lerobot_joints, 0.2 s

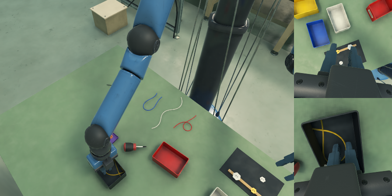R joints 14 34 31 2 -58 -73, 602 -338 841, 14 0 -99, 84 -53 12, 13. L joints 10 9 109 29 -104 -59, 524 191 1080, 26 -43 -86, -86 -52 0, 28. Torso joints 845. Base. Camera 787 -114 1634, -56 -17 -81, -29 96 0
{"right_j1.pos": 14.0, "right_j2.pos": 33.9, "right_j3.pos": 31.4, "right_j4.pos": 2.1, "right_j5.pos": -57.6, "right_j6.pos": -72.9, "right_grip.pos": 14, "left_j1.pos": 10.4, "left_j2.pos": 9.1, "left_j3.pos": 108.9, "left_j4.pos": 28.9, "left_j5.pos": -104.3, "left_j6.pos": -58.6, "left_grip.pos": 29, "t1.pos": 845.0, "forward.pos": 0.0, "left.pos": 0.0, "turn_left.pos": 0.0}

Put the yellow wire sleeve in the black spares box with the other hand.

{"right_j1.pos": 14.0, "right_j2.pos": 29.2, "right_j3.pos": 44.4, "right_j4.pos": 1.9, "right_j5.pos": -65.9, "right_j6.pos": -72.6, "right_grip.pos": 14, "left_j1.pos": 10.4, "left_j2.pos": 9.0, "left_j3.pos": 109.1, "left_j4.pos": 29.0, "left_j5.pos": -104.4, "left_j6.pos": -58.6, "left_grip.pos": 29, "t1.pos": 845.0, "forward.pos": -0.1, "left.pos": 0.0, "turn_left.pos": 0.0}
